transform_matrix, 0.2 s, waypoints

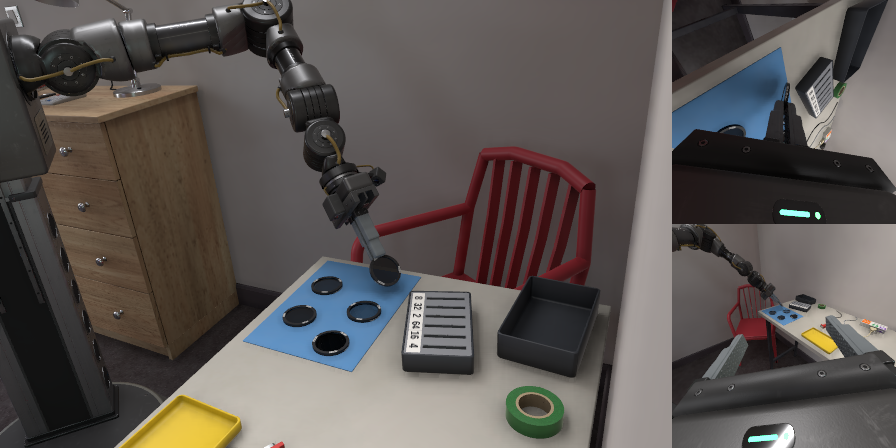R 520 -45 1068, 2 99 -12, 97 1 25, 110. L 484 668 843, 68 11 -72, 71 11 69, 4. Camera 1215 363 1260, -86 29 -42, 36 93 -10
right matrix: -0.245 0.969 0.015 0.520 0.120 0.015 0.993 -0.045 0.962 0.245 -0.120 1.068; gripper: 0.110
left matrix: -0.154 0.714 0.683 0.484 0.988 0.108 0.110 0.668 0.004 0.691 -0.723 0.843; gripper: 0.004

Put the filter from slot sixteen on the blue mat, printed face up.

left matrix: -0.154 0.715 0.682 0.483 0.988 0.108 0.110 0.668 0.005 0.691 -0.723 0.834; gripper: 0.000
